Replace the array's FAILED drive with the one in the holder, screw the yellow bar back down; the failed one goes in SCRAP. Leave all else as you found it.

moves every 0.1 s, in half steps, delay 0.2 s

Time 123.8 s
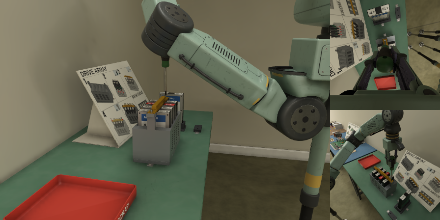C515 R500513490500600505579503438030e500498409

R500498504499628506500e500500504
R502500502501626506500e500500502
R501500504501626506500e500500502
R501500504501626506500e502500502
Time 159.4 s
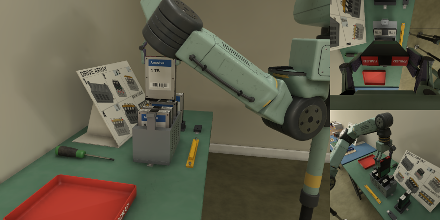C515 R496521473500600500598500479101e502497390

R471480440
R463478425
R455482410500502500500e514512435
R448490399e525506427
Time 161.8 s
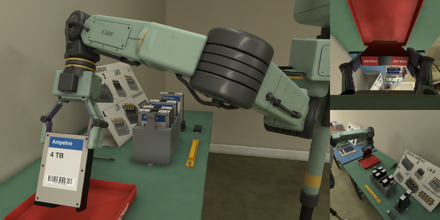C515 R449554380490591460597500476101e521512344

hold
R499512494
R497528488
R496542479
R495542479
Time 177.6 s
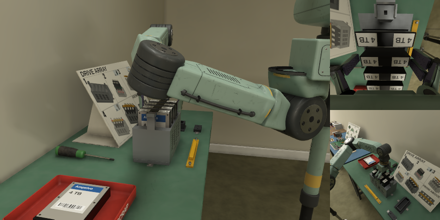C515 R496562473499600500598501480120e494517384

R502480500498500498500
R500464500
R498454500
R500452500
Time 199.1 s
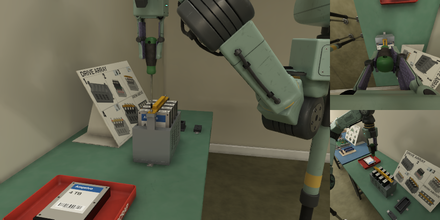C515 R490512441499600503404498530031e518492363

hold
R500502498
R500504496
R500508496
R502512498500508500500
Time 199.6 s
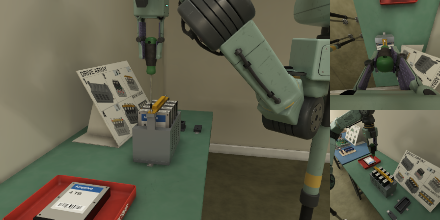C515 R490512440499600503405498530031e518492363

R502510500500548500500
R500506500498594502500
R500506502498622502500e467534510
R500506502498628502500e485516504
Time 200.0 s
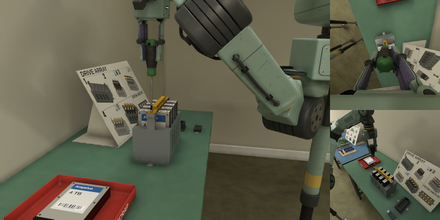C515 R490513440499600503426497567031e514496363

R502506500498628504500e498504500
R502506500498628502500e498504498
R500506500498628502500e498504498
R500506498498626502500e498504498
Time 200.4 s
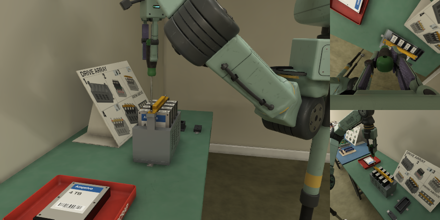C515 R490513441498600503505497600031e513498364

R500506498498628502500e500502498
R502504498498626502500e500500498
R500504498498628502500e500500500
R500504498498626502500e500502500
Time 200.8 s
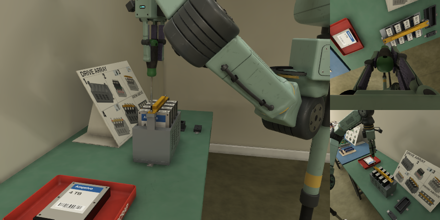C515 R490513440498600503581499558031e513498363

R500504498498630502500e500502500
R500504498498628504500e500500500
R500504498496628503500e500500500
R498504498496626501500e500500502
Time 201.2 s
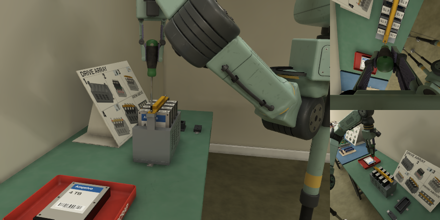C515 R490513440498600504599502483031e513498363

R498504498496626501500e500500502
R498504498496628503500e500498502
R498504500496628503500e498498502
R498504500496628503500e498498502
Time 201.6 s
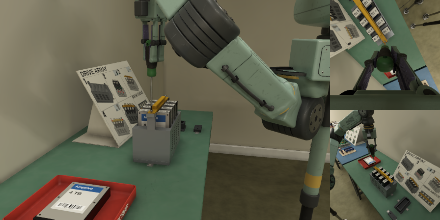C515 R490513440499600504549504413031e513498363

R498504500496628503500e500498502
R498504500498618504500e500500502
R498504500498578502500
R500504500498532502500e500500502
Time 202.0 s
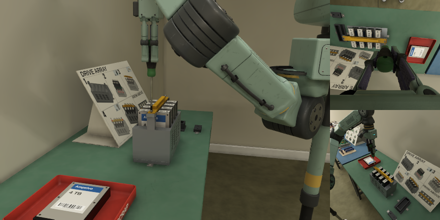C515 R490513440499600504465503407031e513498363

hold
hold
R500496500
R500490502498492498500e512482503
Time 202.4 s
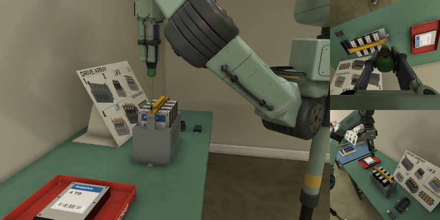C515 R490513440499600504452502412031e513498363

R500490500498450498500e532460498
R502494500500406498500e539458493
R500498498500380498500e525476493
R500500500502376496500e508494497
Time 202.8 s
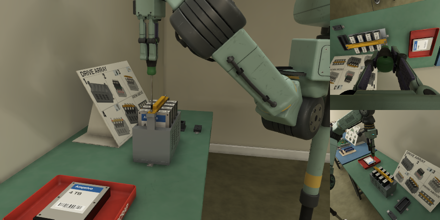C515 R490512440499600502483502401031e518492363

R500500500502372496500e502500498
R502498500500372496500e500500498
R502498498500372496500e500500500
R500500500500376496500e500502500
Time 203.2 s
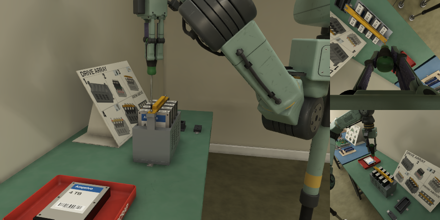C515 R490512440499600503566503425031e519491363

R500502500502374496500e500502498
R500500500502374496500e500500498
R502500500500376496500e500500500
R502500500500376496500e498500502
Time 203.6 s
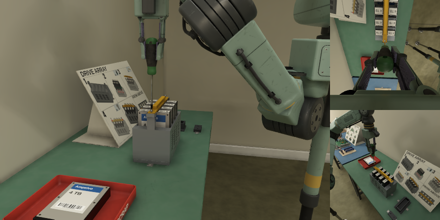C515 R490512440499600503600501505031e519491363

R500498500500374496500e498500502
R500498500500376496500e498500500
R500500500500374496500e500500502
R500500502500374496500e500500500
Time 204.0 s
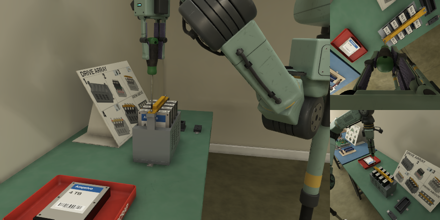C515 R490512440499600503551498586031e519491363

R500500502500372496500e500500500
R500498502500372496500e500500500
R500500500500372496500e500502500
R500500500500374496500e498502500
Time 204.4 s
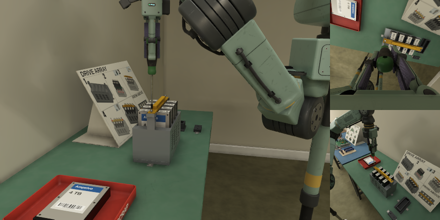C515 R490512441499600503474497597031e519491363

R500500500500374496500e498502500
R500500500500380496500e498502500
R500506500500422498500
R500512500500476500500e494508497
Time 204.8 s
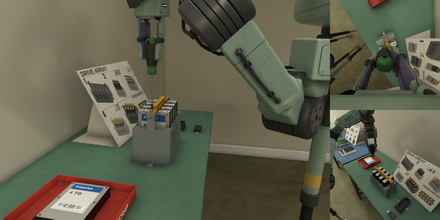C515 R490512441499600503410498543031e518492363

R500510500500544502500e472532501
R500506500500596502500e457546509
R500504500498620502500e469532510
R502504500498626502500e487514504
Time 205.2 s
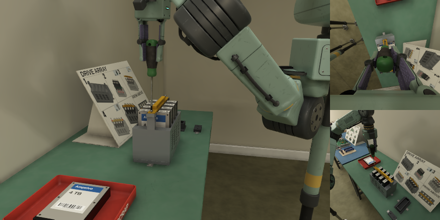C515 R490513441498600503426497567031e514496363

R502504498498628502500e496504500
R500504498498630502500e500502498
R500504498498628502500e500500498
R500504498498626502500e500500500
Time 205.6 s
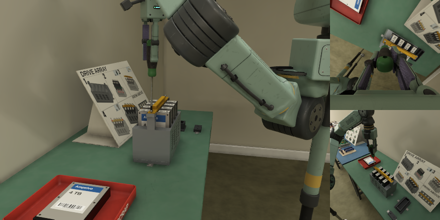C515 R490513440498600503505497600031e513498364

R500504498498630502500e500500500
R500504498498628502500e500502500
R500504498498628502500e500500500
R500504498498626502500e500500500
